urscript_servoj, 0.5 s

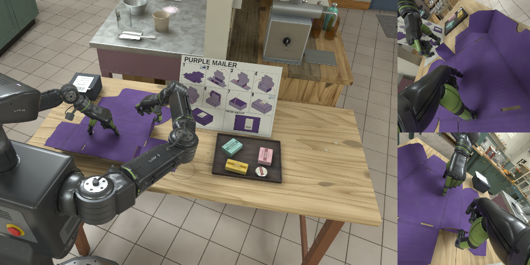R joints 80 27 -81 54 117 -64 -63, 608 -112 72, 2 9 -100, 18 98 10, 27, tips 16 18 106, 16 78 107, 6 44 74, -10 40 66, -22 39 59. L joints 63 31 -69 83 84 -59 -30, 524 55 14, 1 -1 -100, -29 96 -1, 68, tips 16 11 122, 15 -101 125, 6 -44 74, -10 -40 66, -22 -39 60. Torso joints 363. Base. Camera -376 -567 1051, 70 17 -70, 28 -96 5
servoj([1.3885, 0.4737, -1.4108, 0.9395, 2.0371, -1.1254, -1.0976]) # right
rq_move(183) # right
set_thumb([0.016, 0.018, 0.106]) # right
set_index([0.016, 0.078, 0.107]) # right
set_middle([0.006, 0.044, 0.074]) # right
set_ring([-0.010, 0.040, 0.066]) # right
set_little([-0.022, 0.039, 0.059]) # right
servoj([1.1017, 0.5391, -1.2065, 1.4560, 1.4693, -1.0355, -0.5277]) # left
rq_move(74) # left
set_thumb([0.016, 0.011, 0.122]) # left
set_index([0.015, -0.101, 0.125]) # left
set_middle([0.006, -0.044, 0.074]) # left
set_ring([-0.010, -0.040, 0.066]) # left
set_little([-0.022, -0.039, 0.060]) # left
set_torso([0.363])
set_base([0.000, 0.000, 0.0000])

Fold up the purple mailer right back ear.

servoj([1.3499, 0.3851, -1.4191, 0.9321, 1.9908, -1.0506, -1.0432]) # right
rq_move(175) # right
set_thumb([0.017, 0.015, 0.107]) # right
set_index([0.015, 0.078, 0.107]) # right
set_little([-0.021, 0.039, 0.060]) # right
servoj([1.1000, 0.5306, -1.2211, 1.4451, 1.4601, -1.0468, -0.5227]) # left
rq_move(115) # left
set_thumb([0.019, 0.009, 0.123]) # left
set_index([0.017, -0.091, 0.127]) # left
set_little([-0.021, -0.039, 0.060]) # left
set_base([0.000, 0.000, -0.0001])
